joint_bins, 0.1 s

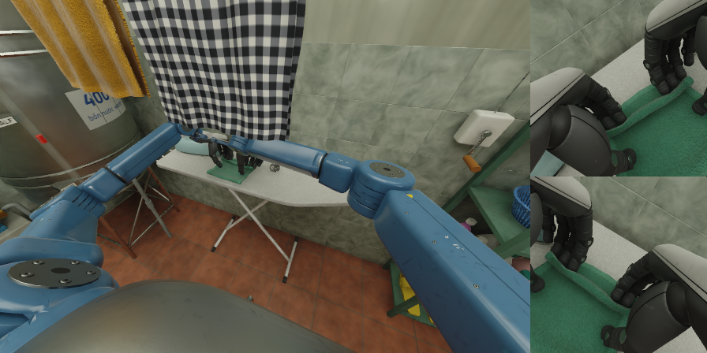R joints 81 -15 -90 65 -137 71 -94, 755 394 911, 2 18 -98, 100 6 3, 45, tips 21 34 176, 30 100 178, 6 100 178, -18 101 173, -39 103 155. L joints 32 62 -21 92 75 -65 1, 765 518 911, -1 -18 -98, -98 22 -3, 44, tips 21 -34 176, 30 -100 178, 6 -99 178, -18 -101 172, -39 -103 155. Torso joints 343. Camera 137 37 1465, 70 28 -66, 37 -93 0

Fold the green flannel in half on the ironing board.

128 129 128 133 127 131 131 83 128 128 128 128 128 128 128 128 128 128 128 128 128 128 128 123 131 130 132 130 130 129 83 128 128 128 128 128 128 128 128 128 128 128 128 128 128 128 128
